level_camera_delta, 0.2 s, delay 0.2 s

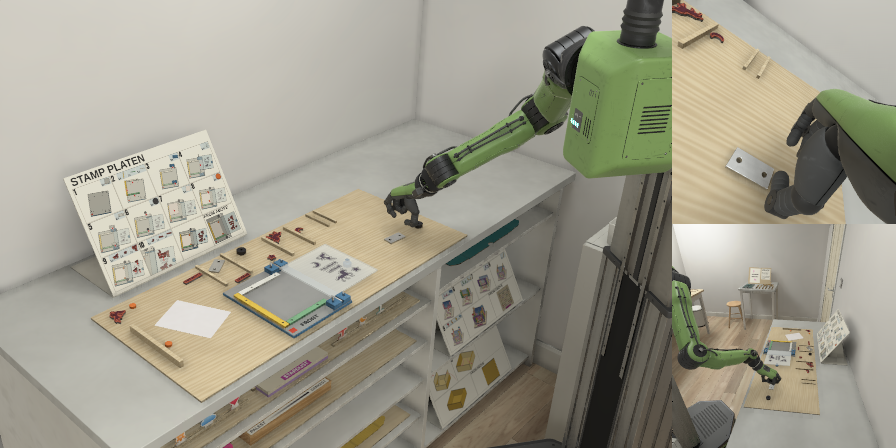R 189 1016 1833, -4 100 4, -66 -5 75, 20, tips 17 23 107, 17 71 108, 6 44 74, -10 40 66. Base. Camera 1067, 1 49 87, 100 -2 0

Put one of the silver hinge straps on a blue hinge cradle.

R490534489498500496501t500500500i500500500m500500500r500500500 B500500500
